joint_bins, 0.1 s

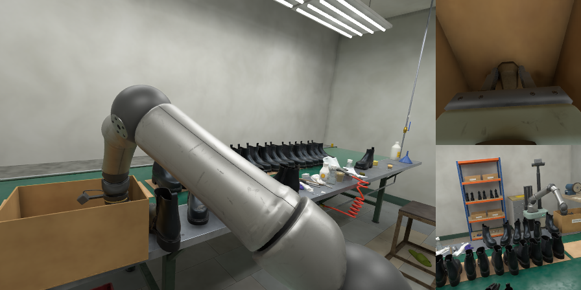R joints -31 56 -30 78 30 54 88, 646 143 23, 0 0 -100, 100 -7 0, 46. Torso joints 513. Base. Camera -43 270 451, 80 -58 -17, -57 -82 6

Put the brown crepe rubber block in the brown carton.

128 128 128 128 128 128 128 139 128 128 128 128
